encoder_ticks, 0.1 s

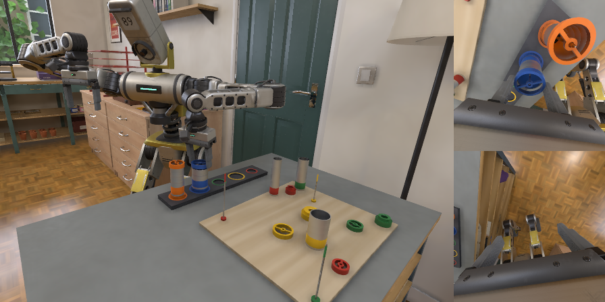R joints 117 44 -86 123 -61 99 -99, 312 -139 264, 0 0 -100, 0 -100 0, 110. L joints 100 77 -100 126 -83 96 37, 305 310 112, -17 4 -99, -22 -98 0, 58. Torso joints 311. Base. Camera 1043 619 427, -91 -27 -32, -30 95 4
3380,2554,1074,3443,1356,3169,924,110,3186,2920,907,3483,1109,3142,2465,58,311,0,0,2048

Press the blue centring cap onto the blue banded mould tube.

3380,2554,1074,3443,1356,3169,924,110,3174,2921,901,3483,1095,3128,2464,48,311,0,0,2048
